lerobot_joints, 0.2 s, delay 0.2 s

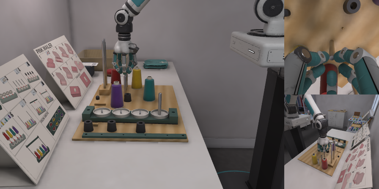R joints 19 49 87 0 45 0, 632 -197 128, 0 0 -100, 95 -32 0, 24, tips 0 -20 146, 19 -6 147, 12 16 146, -12 16 146, -19 -6 147. Torso joints 729. Base. Camera 562 1058 471, -1 -94 -35, -100 1 1
{"j1.pos": 19.1, "j2.pos": 48.7, "j3.pos": 86.5, "j4.pos": 0.3, "j5.pos": 44.7, "j6.pos": -0.5, "grip.pos": 15, "thumb_x.pos": 0.0, "thumb_y.pos": -20.2, "thumb_z.pos": 146.1, "index_x.pos": 18.6, "index_y.pos": -6.3, "index_z.pos": 146.5, "middle_x.pos": 12.1, "middle_y.pos": 16.0, "middle_z.pos": 146.3, "ring_x.pos": -11.6, "ring_y.pos": 16.3, "ring_z.pos": 146.2, "little_x.pos": -19.0, "little_y.pos": -5.8, "little_z.pos": 146.7, "t1.pos": 728.7, "forward.pos": 0.0, "left.pos": 0.0, "turn_left.pos": 0.0}

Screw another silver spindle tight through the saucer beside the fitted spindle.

{"j1.pos": 19.0, "j2.pos": 49.9, "j3.pos": 86.4, "j4.pos": 0.3, "j5.pos": 43.6, "j6.pos": -0.3, "grip.pos": 15, "thumb_x.pos": 0.0, "thumb_y.pos": -20.3, "thumb_z.pos": 146.1, "index_x.pos": 18.7, "index_y.pos": -7.1, "index_z.pos": 146.7, "middle_x.pos": 12.2, "middle_y.pos": 15.9, "middle_z.pos": 146.1, "ring_x.pos": -11.5, "ring_y.pos": 16.1, "ring_z.pos": 146.2, "little_x.pos": -19.5, "little_y.pos": -5.8, "little_z.pos": 146.9, "t1.pos": 728.7, "forward.pos": -0.1, "left.pos": 0.1, "turn_left.pos": 0.0}
